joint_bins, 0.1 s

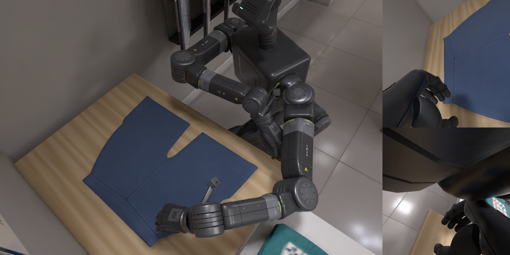R joints 106 -22 -86 100 87 -54 16, 163 280 262, -1 0 -100, -34 94 0, 36, tips 15 22 124, 21 72 126, 4 72 125, -12 73 122, -28 75 109. L joints 83 55 -43 71 90 -87 -34, 593 392 309, 0 0 -100, -71 71 0, 36, tips 15 -21 124, 21 -72 125, 4 -72 125, -13 -73 121, -27 -75 109. Torso joints 182. Base. Camera 600 634 1110, -19 -55 -81, -91 41 -6

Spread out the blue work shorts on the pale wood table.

128 128 128 127 128 128 128 95 128 128 128 128 128 128 128 128 128 128 128 128 128 128 128 128 128 128 127 128 128 128 95 128 128 128 128 128 128 128 128 128 128 128 128 128 128 128 128 141 133 124
